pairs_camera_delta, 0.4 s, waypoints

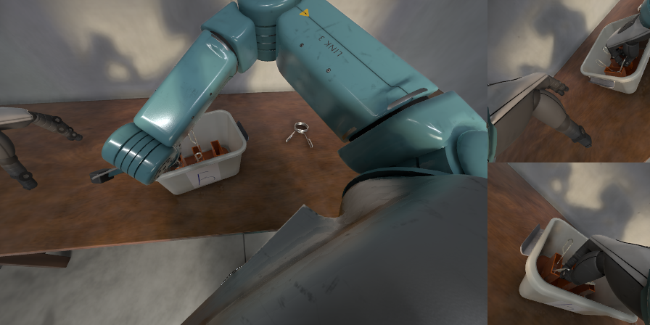R -189 -4 448, -8 50 86, -15 -86 48, 0, tips 14 40 124, 17 52 126, 7 43 68. L -376 -11 320, 0 58 81, -7 81 -58, 96, tips 15 12 123, 21 -106 124, 4 -106 125. Base. Head -40 54. Camera 490, 0 -58 -81

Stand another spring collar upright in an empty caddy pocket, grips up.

R: position x=+0 y=+0 z=+0 grip=+5 thumb thumb_x=+1 thumb_y=-8 thumb_z=+0 index index_x=-1 index_y=+9 index_z=+0 middle middle_x=+0 middle_y=+0 middle_z=+2 | L: position x=+0 y=+0 z=+0 | base forward=+0 left=+0 turn_left=+0.0
